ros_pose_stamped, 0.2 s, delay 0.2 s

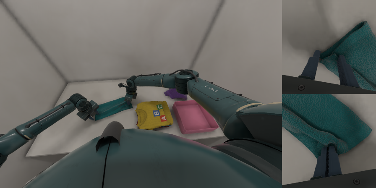R 524 -28 809, -1 22 -98, 89 -44 -11, 2. L 470 215 813, 11 -1 -99, 68 -73 8, 36. Base. Head -14 50. Camera 104 -19 1401, 62 -16 -77, -24 -97 0
right_pose: {position: {x: 0.5245, y: -0.0277, z: 0.8095}, orientation: {x: -0.847, y: -0.520, z: -0.053, w: 0.097}}
right_gripper: {position: 0.0021}
left_pose: {position: {x: 0.4697, y: 0.2146, z: 0.8133}, orientation: {x: 0.928, y: 0.367, z: 0.049, w: 0.026}}
left_gripper: {position: 0.0359}
base: {forward: 0.0000, left: 0.0000, turn_left: 0.000}
head: {pan: -0.245, tilt: 0.873}

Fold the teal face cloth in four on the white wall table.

right_pose: {position: {x: 0.5179, y: -0.0332, z: 0.8106}, orientation: {x: -0.847, y: -0.520, z: -0.053, w: 0.098}}
right_gripper: {position: 0.0171}
left_pose: {position: {x: 0.4701, y: 0.2165, z: 0.8238}, orientation: {x: 0.928, y: 0.368, z: 0.049, w: 0.026}}
